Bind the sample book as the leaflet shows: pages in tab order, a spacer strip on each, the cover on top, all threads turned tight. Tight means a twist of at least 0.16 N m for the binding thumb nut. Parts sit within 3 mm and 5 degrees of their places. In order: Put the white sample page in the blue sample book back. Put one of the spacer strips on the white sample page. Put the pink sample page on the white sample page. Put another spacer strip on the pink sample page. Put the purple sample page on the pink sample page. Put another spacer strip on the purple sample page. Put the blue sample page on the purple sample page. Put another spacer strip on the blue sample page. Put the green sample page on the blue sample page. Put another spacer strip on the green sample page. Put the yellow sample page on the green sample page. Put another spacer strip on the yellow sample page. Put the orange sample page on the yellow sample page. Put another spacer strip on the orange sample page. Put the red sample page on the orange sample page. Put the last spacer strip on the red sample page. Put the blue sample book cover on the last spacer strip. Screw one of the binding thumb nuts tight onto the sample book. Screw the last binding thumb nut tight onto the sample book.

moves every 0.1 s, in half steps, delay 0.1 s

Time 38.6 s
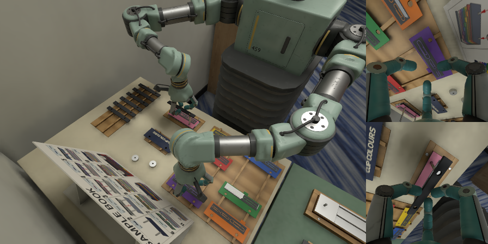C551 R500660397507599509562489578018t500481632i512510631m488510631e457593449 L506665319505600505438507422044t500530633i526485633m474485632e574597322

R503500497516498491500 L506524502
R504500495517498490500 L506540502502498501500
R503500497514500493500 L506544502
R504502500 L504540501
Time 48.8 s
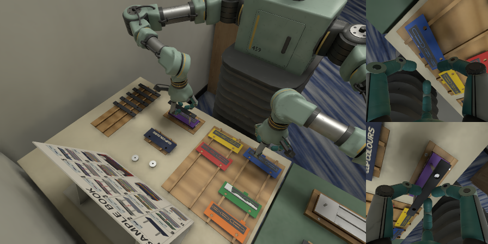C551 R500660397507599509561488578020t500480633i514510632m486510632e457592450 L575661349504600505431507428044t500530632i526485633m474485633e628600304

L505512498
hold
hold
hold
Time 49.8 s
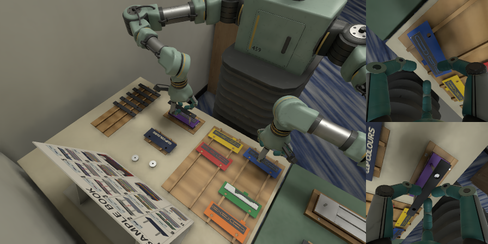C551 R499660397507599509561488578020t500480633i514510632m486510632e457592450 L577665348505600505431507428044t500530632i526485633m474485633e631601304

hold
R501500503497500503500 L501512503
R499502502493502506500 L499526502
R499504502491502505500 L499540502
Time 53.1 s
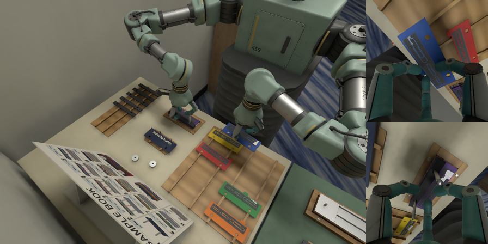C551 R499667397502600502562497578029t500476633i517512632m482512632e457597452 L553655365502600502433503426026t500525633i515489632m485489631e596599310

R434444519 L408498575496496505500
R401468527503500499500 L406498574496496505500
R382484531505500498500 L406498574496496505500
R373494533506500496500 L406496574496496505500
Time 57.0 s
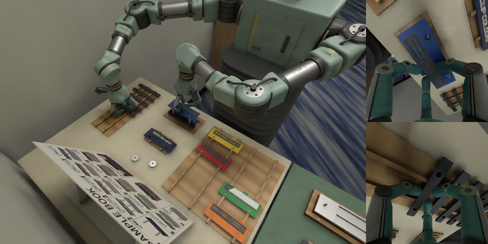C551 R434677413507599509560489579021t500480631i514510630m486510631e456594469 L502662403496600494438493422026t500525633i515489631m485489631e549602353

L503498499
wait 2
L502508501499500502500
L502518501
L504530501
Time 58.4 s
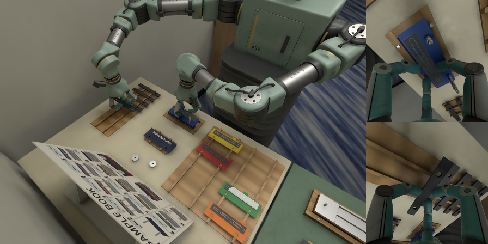C551 R435667412507599509560489579020t500480632i514510631m486510631e455588471 L502671403495600493438491422033t500527633i520488632m480488632e550608353

R576446483 L503452499506500496500
R590466480 L505430493509500495500
R599482477 L509424482509500493500
R605492475501502498500 L524434456509500493500
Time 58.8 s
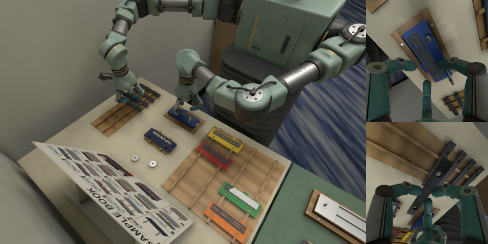C551 R447657410506599509560489579020t500480632i514510631m486510631e455584473 L502665403497600496438495422044t500530633i526485633m474485633e550604352

R607496474 L540452426507500494500
R607496474 L555474399e560494410
R607498474 L565488386503500497500
R607498476 L566496382
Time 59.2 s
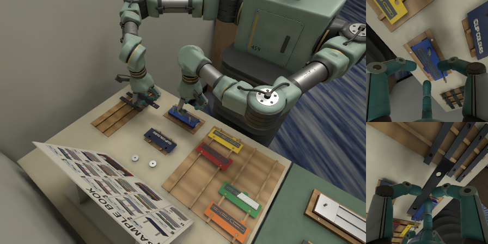C551 R465656405507599509561489578020t500480633i514510631m486510631e455585469 L508656392500600500438500421044t500530633i526485633m474485633e556599341

R607498476 L567500380
R604498477 L566500382501500498500
R604500477 L567500380501500496500
R597504478500502500500 L567500380
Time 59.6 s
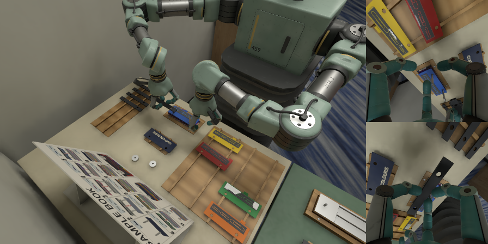C551 R483656401507599509561489578020t500480633i514510631m486510631e455587461 L519656372501600502438502421044t500530633i526485633m474485633e571599324

R585508480 L567500380503502497500
R563516486 L565500380
R540518492 L567500380
R520514497 L567500380501500498500
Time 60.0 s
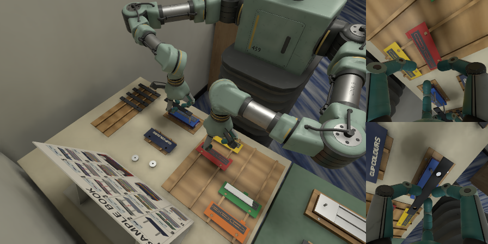C551 R498658398507599509562489578020t500480633i514510631m486510631e456591451 L530656351502600504438504422044t500530633i526485633m474485633e589597312

L566500382
R504500501498500499500 L564500381501500498500
R502498501 L564502383e586492478
L561514389501500498500e572502486
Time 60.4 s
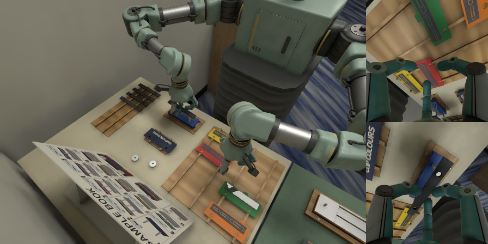C551 R500660397507599509562489578020t500480633i514510631m486510631e457593449 L542657330503600504437505422044t500530633i526485633m474485633e607594306

L556528402503500499500
L541540430
L525542458
L510530485
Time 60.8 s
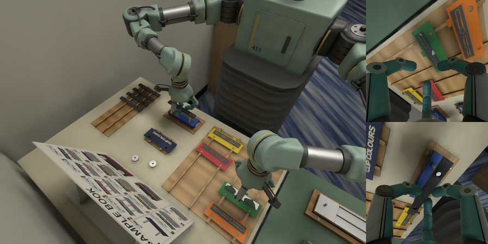C551 R500660397507599509562489578020t500480633i514510631m486510631e457593450 L551661312504600506438507422044t500530633i526485633m474485633e619595304

L504512495498500499500
hold
hold
hold
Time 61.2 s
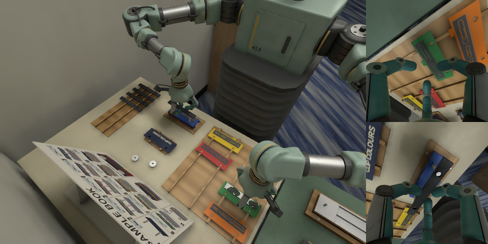C551 R500660397507599509562489578020t500480633i514510631m486510631e457593450 L553665310504600506438507422044t500530633i526485633m474485633e620597304

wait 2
L499498504
hold
L499498504
hold
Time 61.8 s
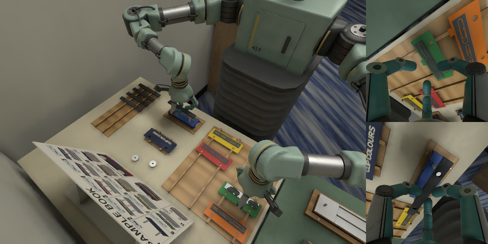C551 R500660397507599509562489578020t500480633i514510631m486510631e457593450 L552665310504600506437507422044t500530633i526485633m474485633e620597304

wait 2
R502500501497500501500 L502510505
R502502501495500502500 L502524505500498500500
L504538506
R500504500 L503544503
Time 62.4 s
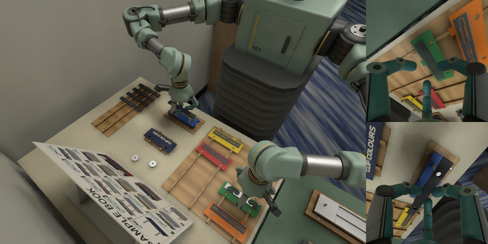C551 R500661397507600507562491578020t500480633i514510631m486510631e457593450 L552668311504600506438507422044t500530633i526485633m474485633e620600304

R502504501497500501500 L503540503
R501506503 L501532503t500494500i496502500m504502500
R501506503 L501516503t500486500i489506500m510506500
R501508503 L501506503i489506500m510506500
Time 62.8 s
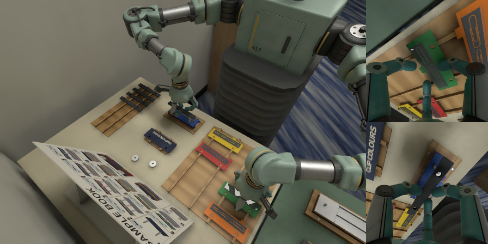C551 R500662397506600506562492578020t500480633i514510631m486510631e457594451 L553674311504600506438507422043t500529633i526485633m474485633e620603305

R502508501 Lt500499500i489506500m511506500
R502508501 Lt500504498i501501498m511508498
R500508500 Lt500500498i498504497m502504497
R500506500 Lt500496497i497504495m502504495
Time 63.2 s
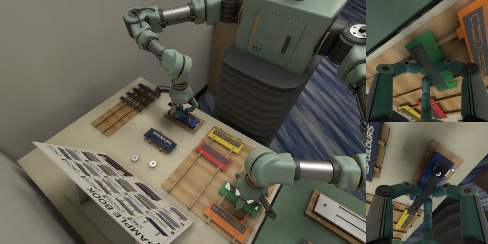C551 R500663397506600505562492578020t500480633i514510631m486510631e457595451 L553675311504600506438507422027t500526633i517489633m485489634e619603305

R502504501 Li496504497
Lt500494498i495504497m502504497
Li496505498m503504498
hold
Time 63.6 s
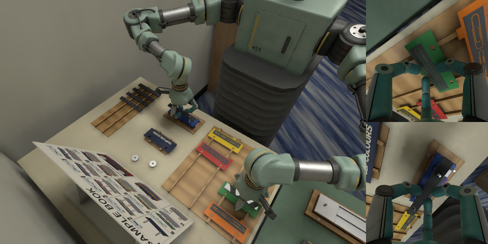C551 R500665397506600506562492578020t500480633i514510631m486510631e457596451 L552675311504600505438507422027t500525632i516488632m485488632e619603305

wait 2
R502512501 L502482501
R499526502503498499500 L501460503
R501536503 L497430507
R499534502i498496498 L493410519
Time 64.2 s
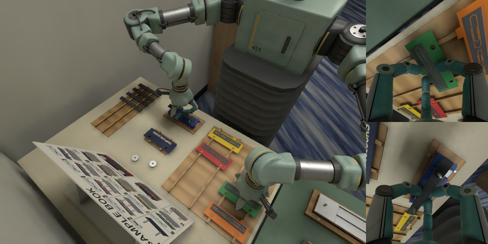C551 R500667397506600506562491578020t500480633i514510631m486510631e457597450 L553673311504600505438507422025t500525633i515489632m485489632e620602305

R502524501t500503498i500497499m501497499 L481406542
Rt500499499i503500500m497500500 L470418565497500501500
Rt500497500i506501501m494501501 L456446590497500501500
R501494503t500497500m494502501 L448470604497500503500
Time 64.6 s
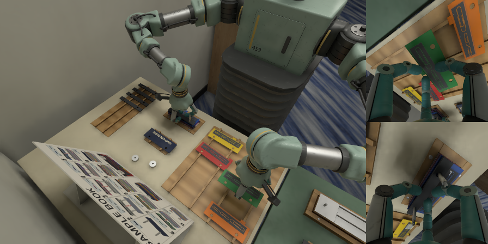C551 R500671397507600507561491579021t500480633i515510631m486510631e458600450 L550658317504600505438506422025t500525633i514489632m486489632e617594304

R501476503497500503500i506501502m494501502 L444488613497500503500
R501454503494500504500m495501502 L443494615497500503500
R499434504493500508500i501501501m498500501e491452505 L445496618497500503500
R491424507493500508500m501500500e490444513 L445496618497500503500
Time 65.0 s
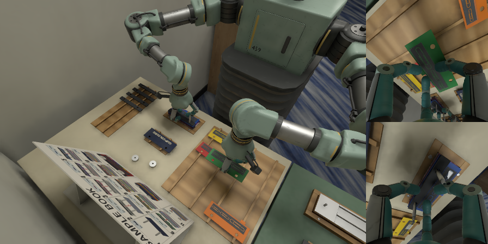C551 R500668397505600505561492579031t500477633i521511633m480511633e457598450 L540655335502600503438503422025t500525633i514489632m486489632e604594307

R465434518495500507500i499500500e489448539 L445498618496500505500
R436450531 L443498615
R406472542 L443498615496500505500m500504499
R391486547503502499500 L441496616
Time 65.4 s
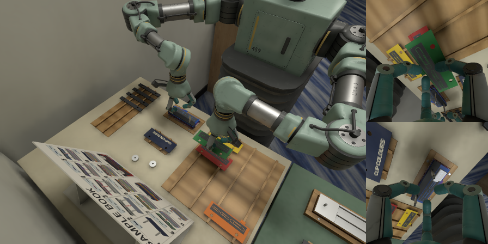C551 R494657399501600502561498579031t500476633i520512633m480512633e455589456 L530655355500600500438500421025t500525633i514489632m486489632e586597314

R383496550505502498500 L443496617497500503500
R382498552506500496500 L443498615497500503500i498504498m502503498
R381498550506500496500 L446498614496500505500
R381500550505500498500 L447498612496500505500
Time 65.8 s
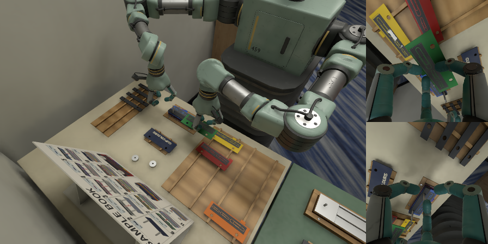C551 R474656407503600504562495578030t500476633i520512633m480511633e455586472 L519655375499600498438498421025t500525634i514489632m486489632e568597326

R383504550505500498500 L448500610496500505500e423510596
R385510551505500498500 L451506601
R396526545505500498500 L465514578499500504500
R414542539 L477520551
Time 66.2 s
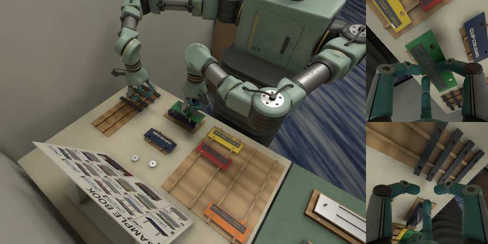C551 R453657416506600507562491578030t500476633i520512633m480511633e456585481 L509655394497600495438494422024t500525634i514489632m486489631e554598342

R445548524503500499500 L490516524
R471544512502500501500
R492528503
hold
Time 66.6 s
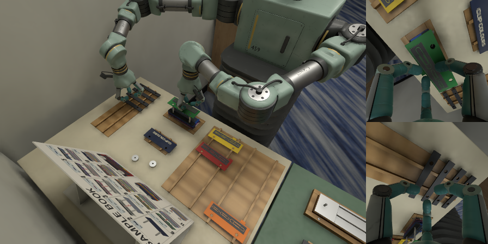C551 R441665421508599509562488578030t500476633i520512633m480511633e457588481 L505658401496600495438494421024t500525634i514489632m486489631e551601348

hold
hold
hold
hold
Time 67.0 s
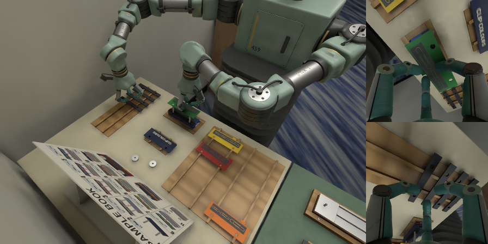C551 R441667421507599509562489578030t500476633i520512633m480511633e457588481 L505658401496600495438493422024t500525634i514489632m486489631e551601348

L504498500
L505498498
hold
hold
hold
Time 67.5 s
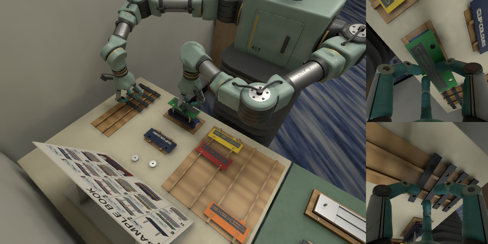C551 R441667421507599509562489578030t500476633i520512633m480511633e457588481 L506658400496600495438493422024t500525634i514489632m486489631e551601348

R501512498 L502498501
R501526498500498500500 L502500501
R501540496 L502502501498498499500m500504499
R501542496
R503540499 L502502501
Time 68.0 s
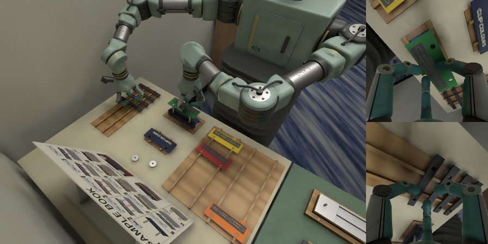C551 R441671421507599509561488578030t500476633i520512633m480511633e456590480 L506659401496600495439493421024t500525634i514489632m486489631e551601348

R503532499t500504500i496498500m504498500 L502504501500500500500
R504518501t500512500i489494500m511494500 L502506501
L504508501
Rt500499499i501500500m499499500 L503508499
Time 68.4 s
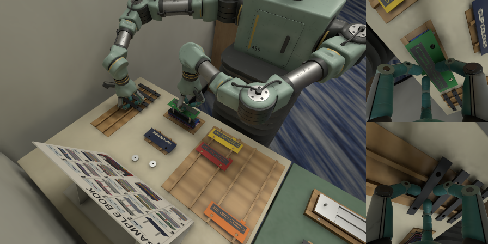C551 R441677420507599509561489578023t500480633i517510632m484510632e456593478 L506660401496600494439493421024t500525634i514489631m486489631e551601349

Rt500500496i500497496m499497496 L502508501
Ri500496495m500496495 L500508500
Rt500505498i498495498m502495498 L502506501
Ri499496500
